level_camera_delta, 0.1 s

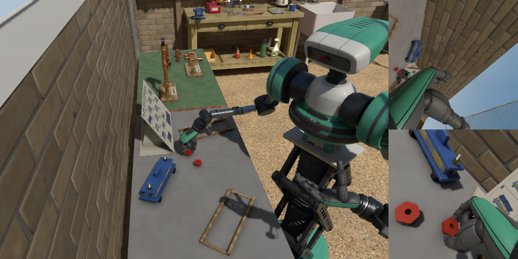R -54 1008 1205, 0 100 0, -95 0 -32, 20, tips 15 22 124, 15 70 125, 7 44 69, -10 40 61, -21 40 55. L 337 580 596, -45 -77 46, 84 -54 -8, 96, tips 15 12 123, 21 -106 124, 4 -106 125, -13 -107 122, -28 -104 102. Base. Camera 1028, -1 58 81, 100 2 0

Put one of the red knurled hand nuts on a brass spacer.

R500497500500500500485t501507499i501492499m500500497r500500498l500499499 L500500500 B500500500
